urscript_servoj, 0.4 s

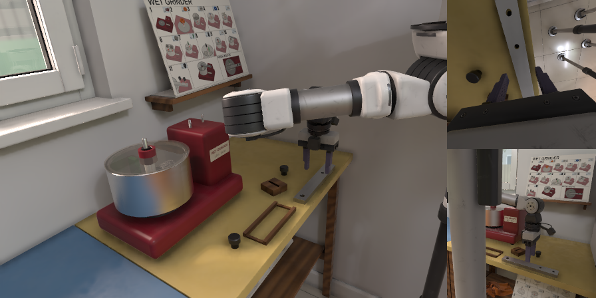R joints -18 86 104 134 102 83 -9, 456 -257 57, 0 -1 -100, -95 32 0, 56. Torso joints 643. Base. Camera 447 638 498, 31 -87 -38, -95 -30 -8
servoj([-0.3064, 1.5061, 1.8084, 2.3402, 1.7831, 1.4401, -0.1578])
rq_move(125)
set_torso([0.643])
set_base([0.000, 0.000, 0.0000])

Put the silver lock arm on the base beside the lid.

servoj([-0.2924, 1.5021, 1.8131, 2.3381, 1.7889, 1.4394, -0.1620])
set_base([0.000, 0.000, -0.0001])
